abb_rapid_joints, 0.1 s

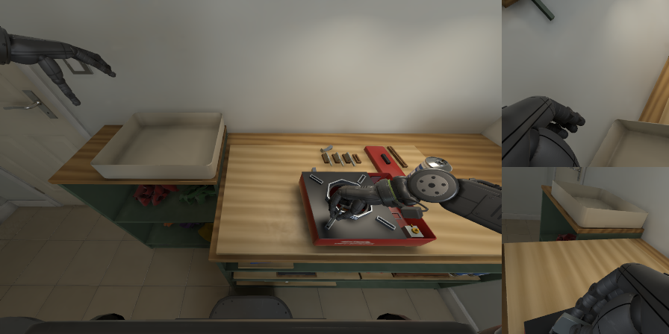R joints 77 92 -91 130 115 -46 -14, 339 -233 139, -30 31 -90, 72 69 0, 1, tips 13 32 104, 20 45 105, 6 46 105, -9 36 47, -18 35 43. L joints 141 76 -115 94 116 -59 -15, 523 358 407, 26 -16 -95, -81 50 -31, 81, tips 13 11 103, 17 -89 104, 3 -90 105, -11 -90 102, -23 -87 86. Torso joints 748. Base. Head 0 48. Camera 131 0 567, 67 0 -74, 0 -100 0
T_ROB_R: MoveAbsJ [77.3,92.2,-91.5,129.6,115.3,-46.0,-13.9], vmax, fine, tool0;
T_ROB_R: g_MoveTo 0.6;
T_ROB_R: Set_thumb [12.5,32.3,104.1];
T_ROB_R: Set_index [19.9,45.4,105.2];
T_ROB_R: Set_middle [5.7,45.5,105.0];
T_ROB_R: Set_ring [-8.8,35.8,47.1];
T_ROB_R: Set_little [-18.4,35.0,42.6];
T_ROB_L: MoveAbsJ [140.6,76.3,-115.4,94.4,116.4,-59.4,-14.8], vmax, fine, tool0;
T_ROB_L: g_MoveTo 80.6;
T_ROB_L: Set_thumb [12.5,10.7,103.1];
T_ROB_L: Set_index [17.2,-88.9,104.3];
T_ROB_L: Set_middle [3.2,-89.8,105.4];
T_ROB_L: Set_ring [-10.9,-89.6,102.1];
T_ROB_L: Set_little [-23.1,-87.0,86.2];
Set_torso [748.2];
Set_base [0.0,0.0,0.0];
Set_head [0.0,47.9];

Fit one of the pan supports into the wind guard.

T_ROB_R: MoveAbsJ [75.8,91.7,-92.7,128.9,114.8,-44.1,-15.4], vmax, fine, tool0;
T_ROB_R: g_MoveTo 0.0;
T_ROB_R: Set_thumb [14.4,43.4,100.2];
T_ROB_R: Set_index [18.6,39.6,103.0];
T_ROB_R: Set_middle [4.5,39.7,102.6];
T_ROB_R: Set_ring [-9.0,36.0,47.0];
T_ROB_R: Set_little [-18.1,35.0,42.6];
T_ROB_L: MoveAbsJ [140.6,76.2,-115.5,94.4,116.4,-59.4,-14.8], vmax, fine, tool0;
T_ROB_L: Set_thumb [12.6,10.9,103.6];
T_ROB_L: Set_index [17.2,-88.3,104.5];
T_ROB_L: Set_middle [3.2,-90.0,105.3];
T_ROB_L: Set_ring [-10.8,-89.2,102.7];
T_ROB_L: Set_little [-23.4,-87.4,85.7];
